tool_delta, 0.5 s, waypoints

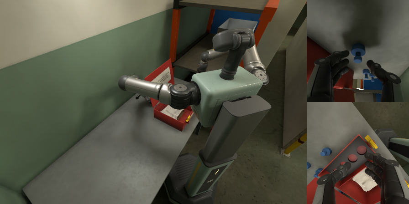R 386 801 1024, 0 100 0, 29 0 -96, 34, tips 0 -27 145, 23 25 146, 0 25 147, -23 25 146. L -47 937 1059, 44 86 25, -50 0 86, 44, tips 0 32 145, 23 -30 146, 0 -30 147, -23 -30 146. Base. Camera 1016, -1 69 73, 100 1 0

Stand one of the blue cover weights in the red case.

R500500500t500500500i500500500m500500499r500501500 L499501544501500501499t500500500i500500500m500501500r500499500 B500500500
